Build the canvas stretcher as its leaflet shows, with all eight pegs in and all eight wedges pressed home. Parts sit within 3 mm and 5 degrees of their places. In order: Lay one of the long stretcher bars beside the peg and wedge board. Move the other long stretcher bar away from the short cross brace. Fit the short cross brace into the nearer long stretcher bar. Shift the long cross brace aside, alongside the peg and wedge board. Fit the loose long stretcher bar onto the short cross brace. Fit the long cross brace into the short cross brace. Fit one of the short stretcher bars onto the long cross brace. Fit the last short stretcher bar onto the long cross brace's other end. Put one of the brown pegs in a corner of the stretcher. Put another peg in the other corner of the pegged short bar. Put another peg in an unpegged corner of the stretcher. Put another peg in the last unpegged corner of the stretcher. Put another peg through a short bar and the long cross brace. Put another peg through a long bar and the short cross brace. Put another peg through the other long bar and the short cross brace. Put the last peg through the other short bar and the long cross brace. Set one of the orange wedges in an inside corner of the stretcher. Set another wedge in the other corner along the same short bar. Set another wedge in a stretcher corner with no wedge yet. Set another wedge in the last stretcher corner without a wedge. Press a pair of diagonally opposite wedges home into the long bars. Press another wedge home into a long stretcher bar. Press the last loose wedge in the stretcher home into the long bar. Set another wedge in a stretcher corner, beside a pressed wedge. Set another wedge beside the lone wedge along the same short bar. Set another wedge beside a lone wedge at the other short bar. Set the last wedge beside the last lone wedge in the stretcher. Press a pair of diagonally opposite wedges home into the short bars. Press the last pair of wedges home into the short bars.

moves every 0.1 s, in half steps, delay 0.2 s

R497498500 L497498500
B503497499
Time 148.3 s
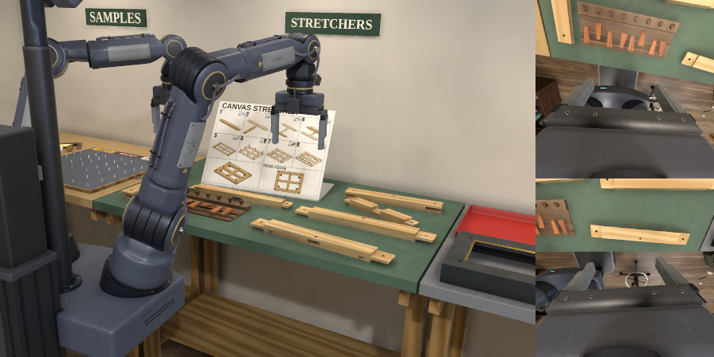C518 R519579567500600501591501458110e466531511 L437582607500600500591500459110e362530584

B511489496
B521478492
L506502500 B531468488
B537462486
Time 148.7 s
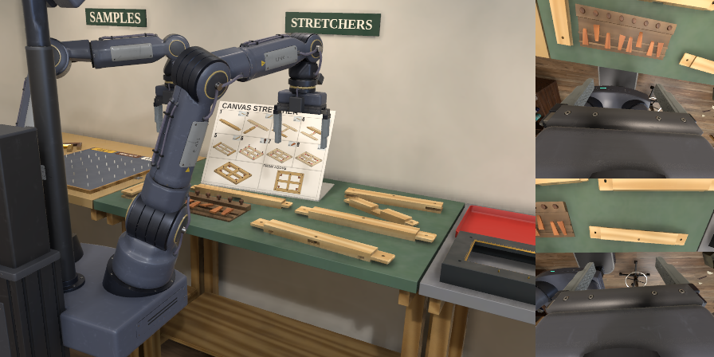C518 R525579568500600501590500457110e472531513 L442582609500600500591500458110e369530586

B540459485
B539459484
B536462485
B531467488
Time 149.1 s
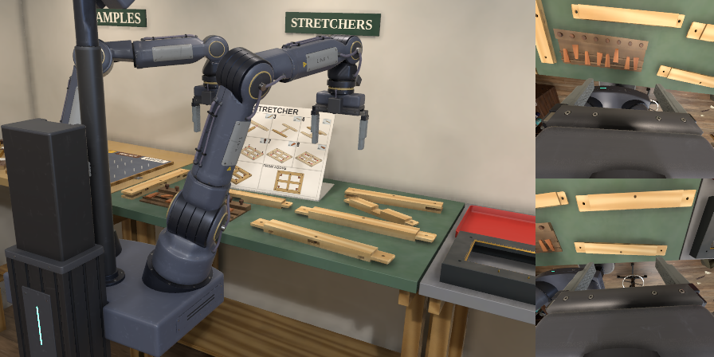C518 R547579570499600500589501454110e488531516 L467583614500600500589500455110e388530593

L494498498 B523476491
B514486495
hold
hold
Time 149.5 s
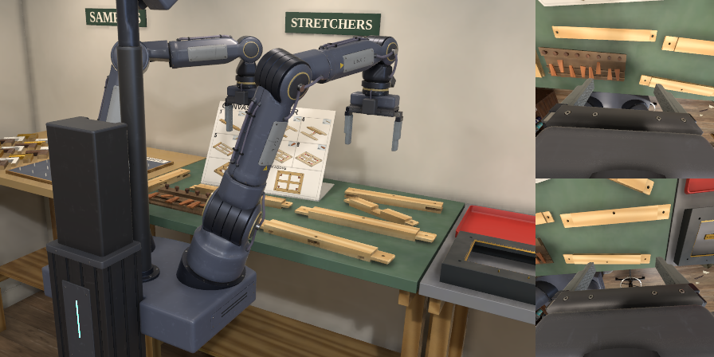C518 R567579570499600501587501451110e508531519 L488583617499600500588500452110e410530600

hold
R501500498
hold
hold
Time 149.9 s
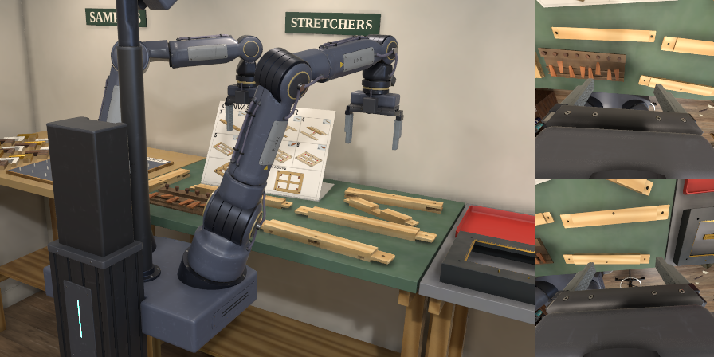C518 R566579570499600501587501451110e508531519 L487582617500600500588500452110e411530600

hold
R486518491500482500460 L467500517
R476542485500462500460 L437500538
R467558480500446500460 L411498556
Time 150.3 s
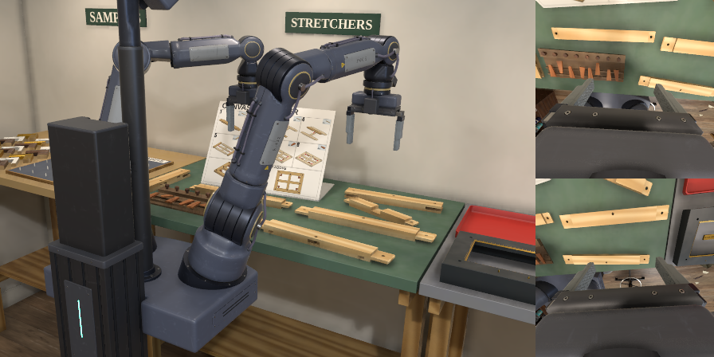C518 R565581570499600500589501455110e507531518 L485583618500600500588500452110e409530600

R464566478500438500500 L399500564
R465568476500436500500 L395502566
R464572475500434500464 L392502569
R462572476500434500500 L394500567
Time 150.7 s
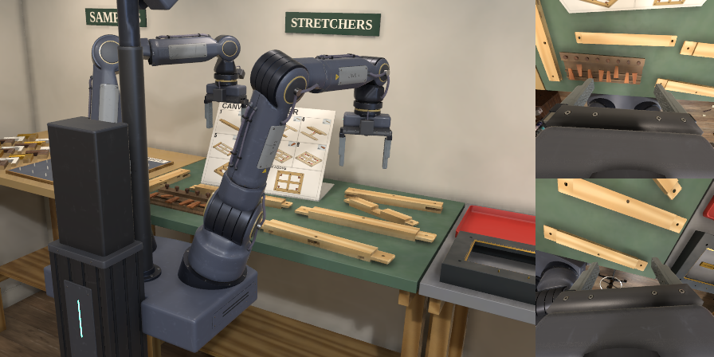C518 R559595565499600500600501498081e505532509 L464583632500600500588500452110e392529601

R464572475501432498500 L394500567
R464570475501434498500 L395500566
R464572475500434500500 L393502564
R465574476500436500500 L396502564
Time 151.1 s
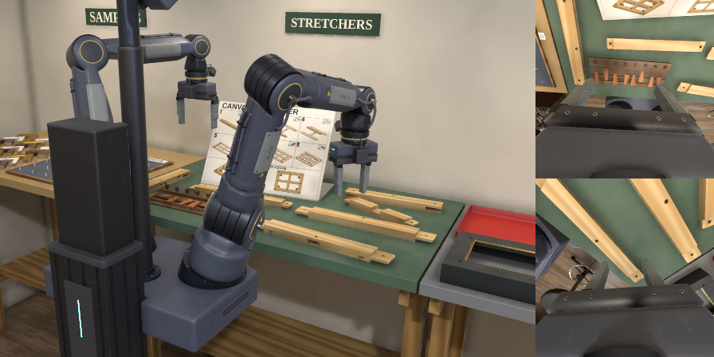C518 R551612560500600500588500547059e502534501 L441583647500600499588499452110e379530599

R468578476500440500500 L396502567
R476574482500456500500 L396500567
R485562490498472499500 L396500564
R491532495500488500500 L415500554
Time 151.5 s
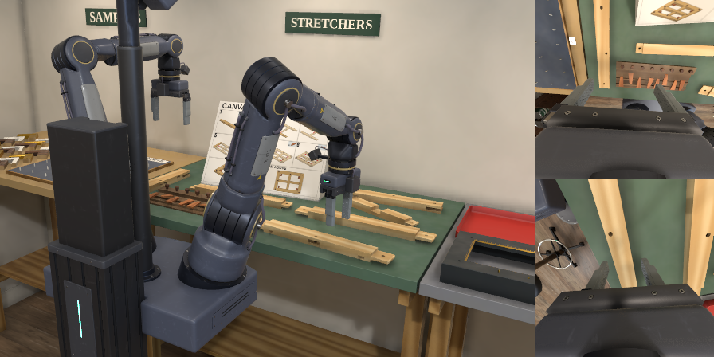C518 R544629555500600500561500579059e502534500 L419584661500600499588499452110e374530597

R497508497500496500500 L438500539
R500500497 L468500520
hold
hold
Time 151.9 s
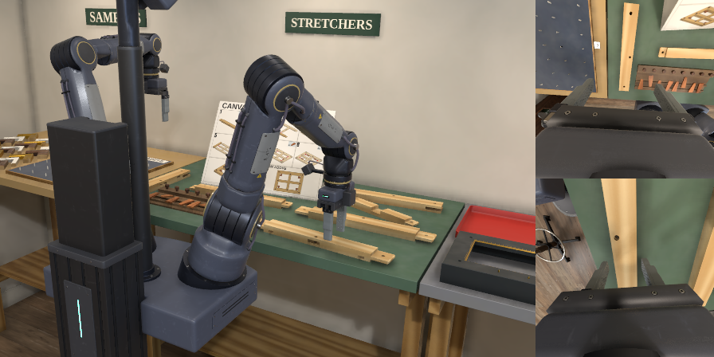C518 R543633555500600500556500583059e503533502 L405584670500600499588499452110e374531599

L500498497
hold
hold
hold
R498498499
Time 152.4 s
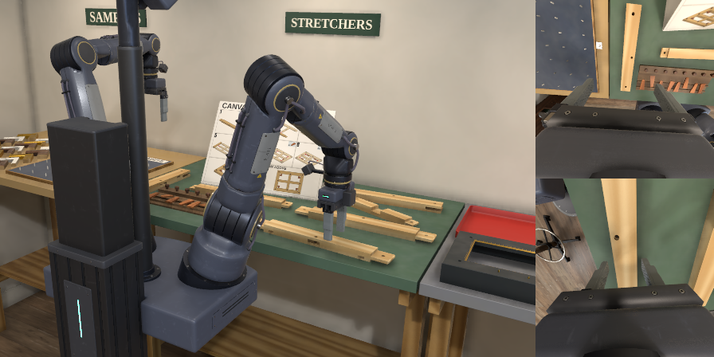C518 R543633555500600500556500583059e503533502 L405584670500600500588500452110e374531599

L498498496
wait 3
R498506499
R500516500501502498500
R500532500
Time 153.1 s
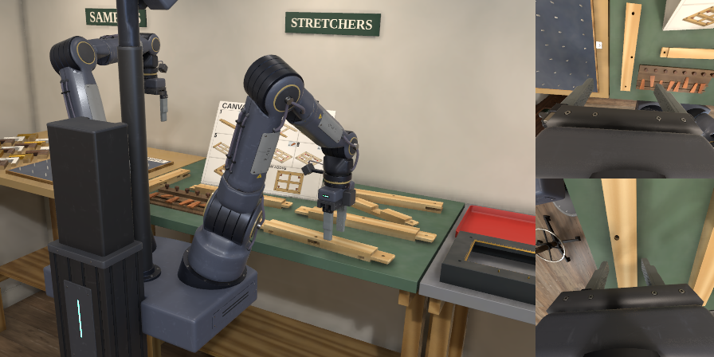C518 R543633555500600500556500583059e503533502 L404584670500600500588500452110e374531598

R498542499
R498530499
hold
hold
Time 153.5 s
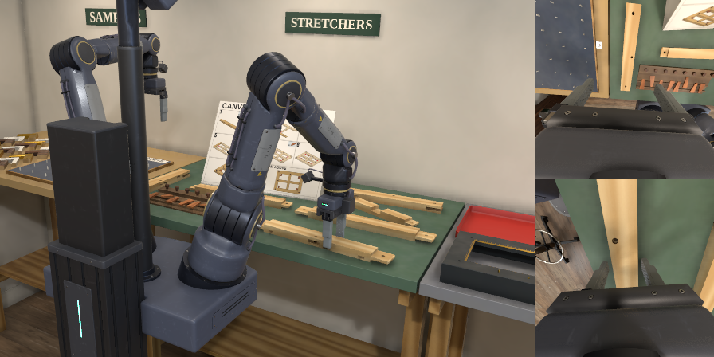C518 R543640555500600500557500582059e505532509 L404584670500600500588500452110e374531598

hold
R498498499500500500460
R498498499500500500460
R500498500500500500460
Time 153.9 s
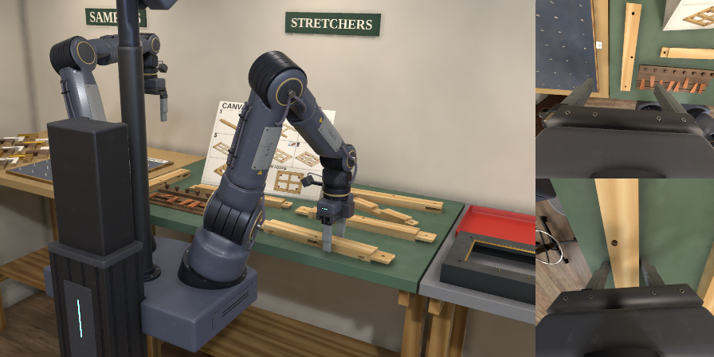C518 R543641555500600500557500582059e505532509 L404584670500600500588500452110e374531598

hold
R498500499
R498500499500500500460
R498500499500500500490
R498500499500500500490
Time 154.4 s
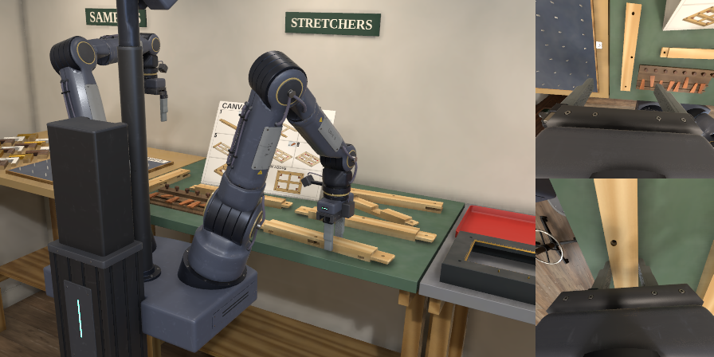C518 R543641555500600500557500582045e505532509 L404584670500600500588500452110e374531598

R498488499500500500490
R498468499
R485450506
R459438515500498500500e490522434
R430448527
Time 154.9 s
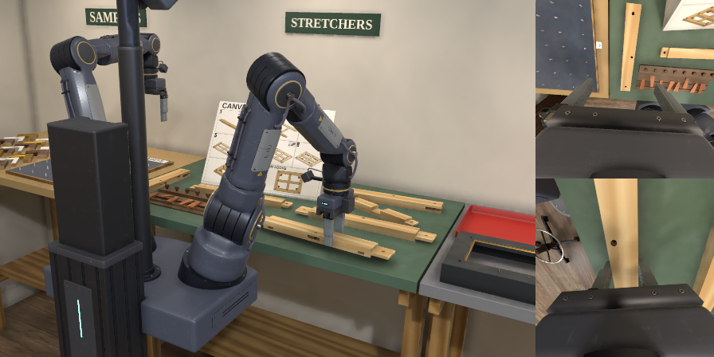C518 R542635556500600500557500582045e503533503 L405584670500600500588500452110e374531598

R404470539502498501500
R390488546502496501500
R385496549
R389500548500496503500
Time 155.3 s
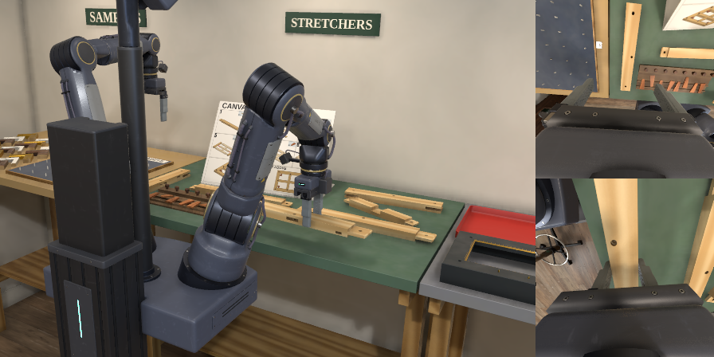C518 R523627564501600500555499584045e503537495 L404584670500600500588500452110e374531598

R385502549
R383502548
R383500548502496501500
R386500548
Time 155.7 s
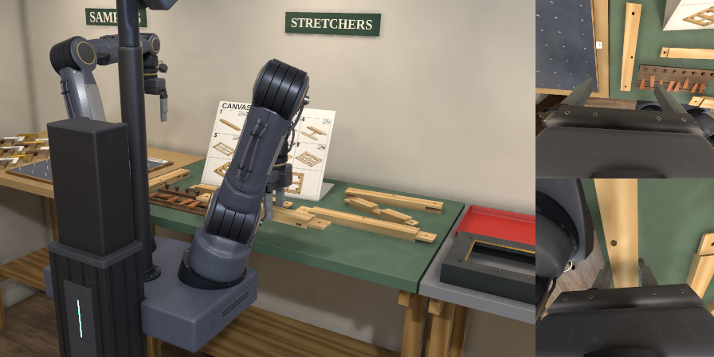C518 R499627574501600500553500585045e507534505 L404584670500600500588500452110e374531598

R385500550502496504500
R383500548
R383500548500496503500
R388504546
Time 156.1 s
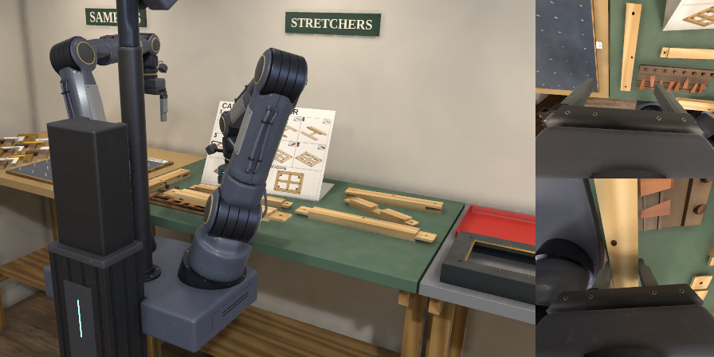C518 R478627583501600500551499586045e506530519 L404584670500600500588500452110e374531598

R396512543
R415528536502498504500e449498580
R444544523
R467546514
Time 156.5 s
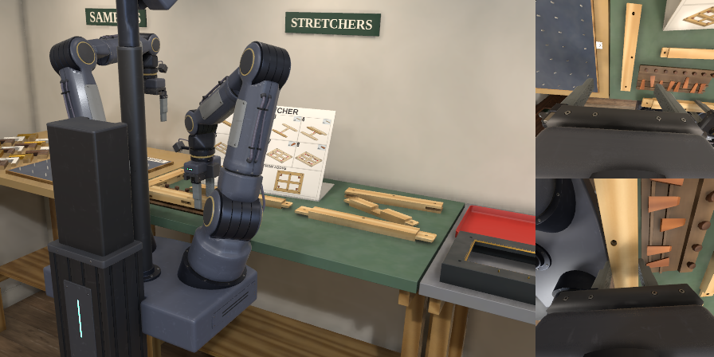C518 R454630593501600499549500587045e495528544 L404584670500600500588500452110e374531598

R488534505
R497524500
R501520498
R501516498
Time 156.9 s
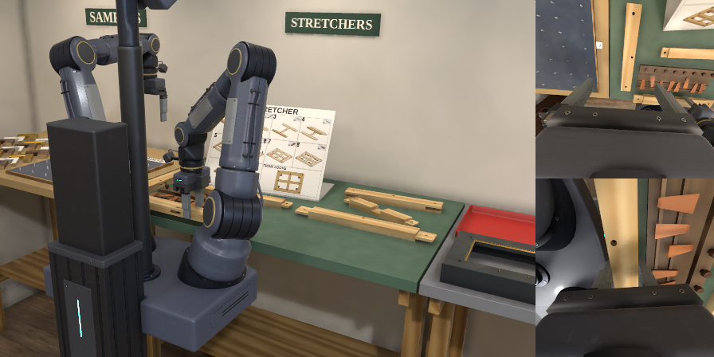C518 R449639595500600500549500587045e490529552 L404584670500600500588500452110e374530598

hold
hold
R500502497500498500510
hold
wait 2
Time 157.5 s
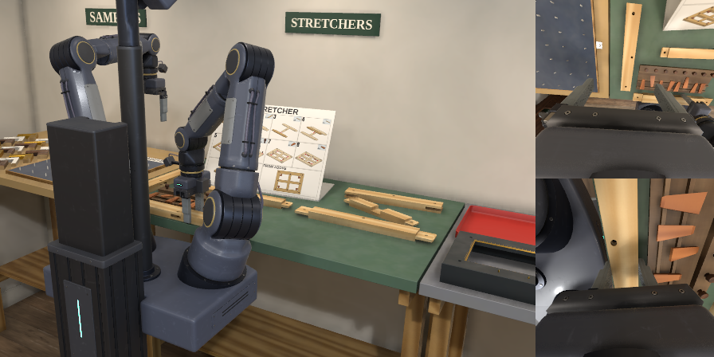C518 R450640595500600500549500587045e490530554 L404584670500600500588500452110e374530598

hold
hold
R503494497
R503476497
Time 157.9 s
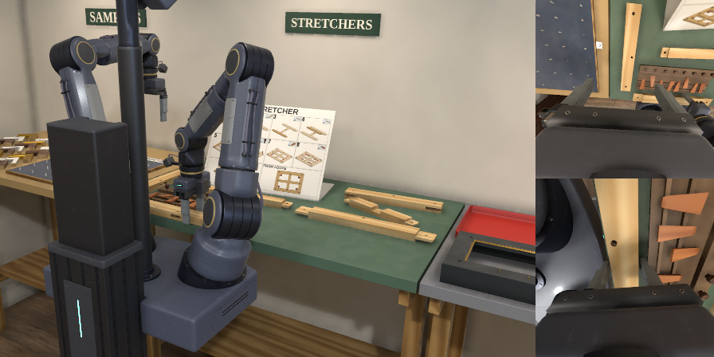C518 R449641595500600500549500587055e490530554 L404584670500600500588500452110e374530598

R504456498500504500500
R527442496500520500500
R553440493500538500500
R579460490500554500500
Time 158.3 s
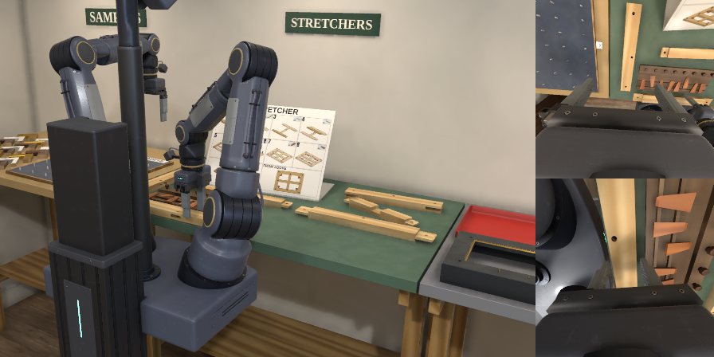C518 R452633595500600500554500584055e493528547 L404584670500600500588500452110e374530598

R591482491501564498500 L501498498
R597494490501568498500
R596498489500568500500
R596500489500568500500
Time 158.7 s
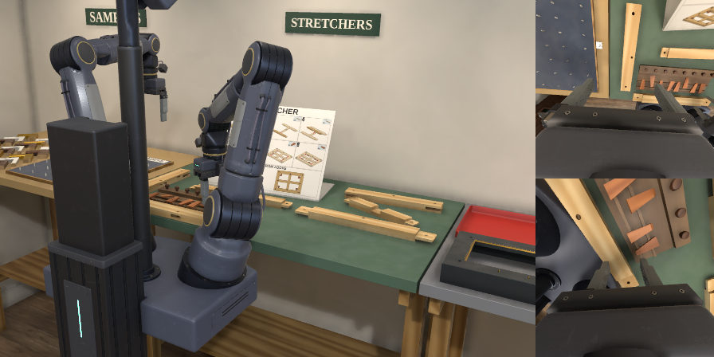C518 R471627594500600500585500552055e501528534 L404584670500600500588500452110e374530598

R596500489500568497500
R597500490500570497500
R594498491500568500500
R599498492501568498500
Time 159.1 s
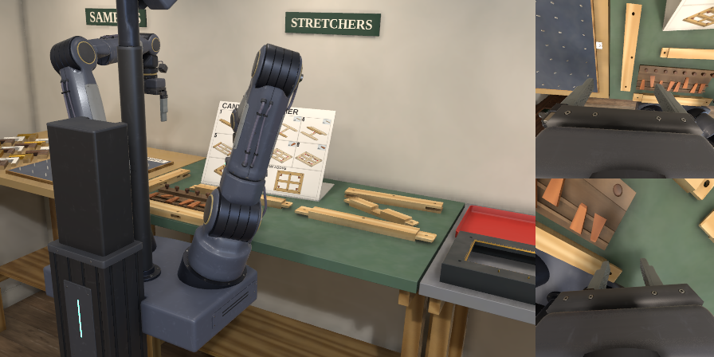C518 R491627592500600500600500503055e505529526 L404584670500600500588500452110e374530598

R597500490501568498500
R594500491501568498500
R594498491498568499500
R594498491498566499500
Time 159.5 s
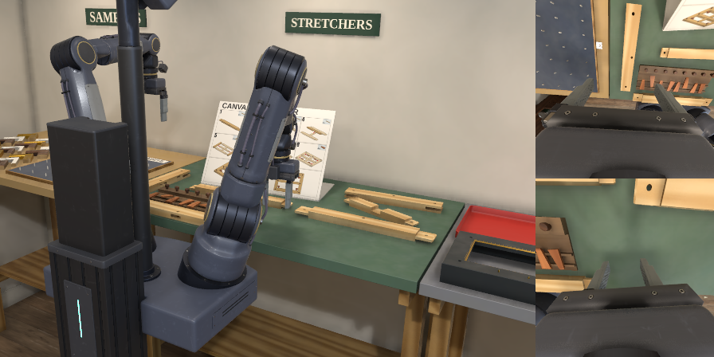C518 R513628590500600500588500452055e507530522 L404584670500600500588500452110e374530598

R597500490501568498500
R594500491501568498500
R593498489498568499500
R594498491498568499500
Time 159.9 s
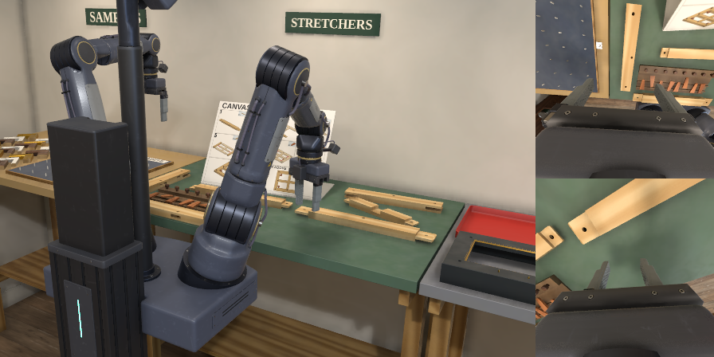C518 R533627588500600500553500415055e508530526 L404584670500600500588500452110e374530598

R594500491501568498500
R596500492501568498500
R594500491501568498500
R594502491501568498500e519514558
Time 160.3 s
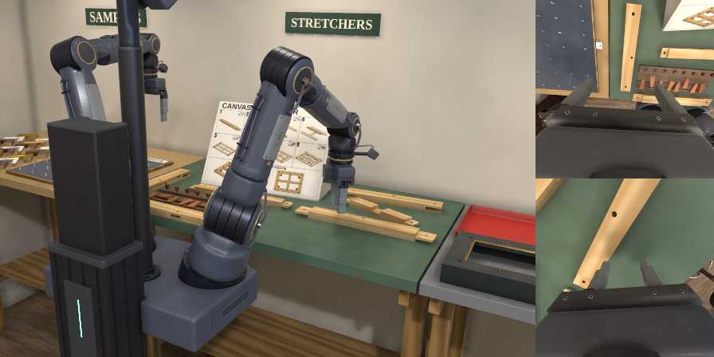C518 R555627587499600500503500400055e511531534 L404584670500600500588500452110e374530598

R591508491500564500500
R570522494498550499500
R548534493500534497500
R524524497501518498500
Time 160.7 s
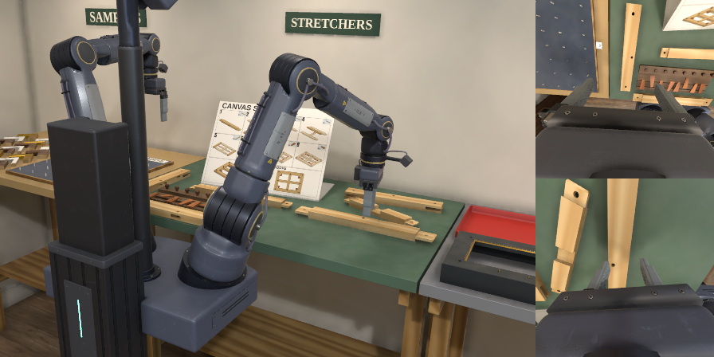C518 R573630585499600499458499409055e516535547 L405584670500600500588500452110e374531598

R507508498
hold
hold
hold
hold
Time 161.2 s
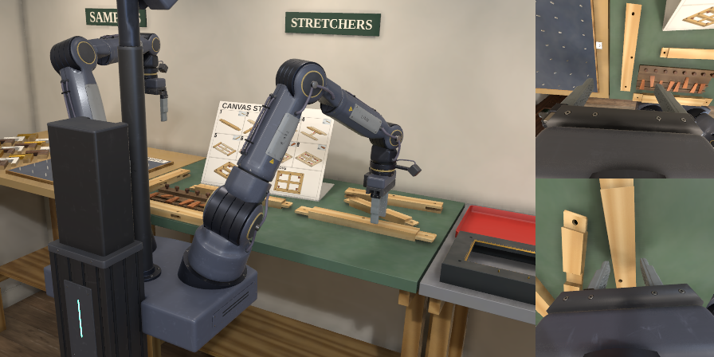C518 R577633585500600500451500413055e518537550 L404584670500600500588500452110e374531598

R500502500501502498504
R502508501
R500528500
R498542499
R498530499
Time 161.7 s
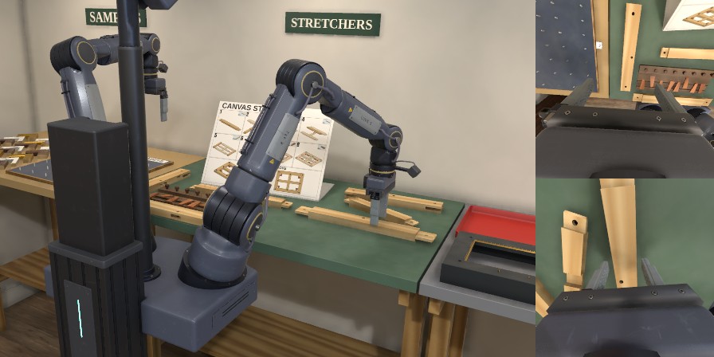C518 R577636585500600500450500413059e519538551 L404584670500600500588500452110e374531598

R498508499
hold
R498498499
R498498499500500500460
